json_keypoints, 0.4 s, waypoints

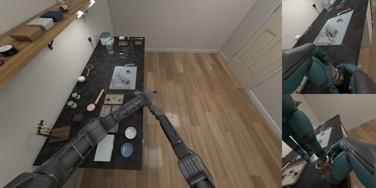R 620 125 27, -1 91 -42, 100 1 1, 41, tips 16 15 125, 25 71 125, 5 71 125, -10 43 56. L 619 128 76, 1 1 -100, -56 -83 -1, 33, tips 16 -22 124, 21 -69 125, 4 -71 125, -12 -64 122. Base. Head 13 57. Camera 229 16 771, 54 13 -84, 23 -97 0
{"right": {"points": [620.5, 16.3, 77.1, 589.0, 124.9, 26.4, 650.4, 125.6, 27.1], "thumb": [15.7, 14.6, 124.5], "index": [24.7, 71.1, 125.4], "middle": [5.4, 70.9, 125.0], "ring": [-9.9, 43.0, 56.1]}, "left": {"points": [618.5, 127.0, 196.2, 604.6, 105.7, 76.0, 634.2, 149.8, 76.5], "thumb": [15.7, -22.3, 124.2], "index": [21.3, -69.5, 125.3], "middle": [3.5, -71.4, 125.4], "ring": [-12.3, -64.1, 121.6]}, "base": [0.0, 0.0, 0.000], "head": [0.232, 0.989]}

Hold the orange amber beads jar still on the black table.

{"right": {"points": [619.3, 16.0, 75.5, 595.2, 124.5, 24.6, 641.7, 125.1, 25.0], "thumb": [18.5, 56.8, 110.5], "index": [21.4, 48.6, 118.5], "middle": [5.0, 49.4, 116.9], "ring": [-9.9, 43.1, 56.1]}, "left": {"points": [618.4, 126.7, 190.7, 608.7, 111.7, 70.5, 629.9, 143.3, 70.9], "thumb": [17.3, -50.1, 115.6], "index": [20.3, -52.7, 120.7], "middle": [4.3, -59.7, 121.6], "ring": [-12.4, -64.1, 121.7]}}
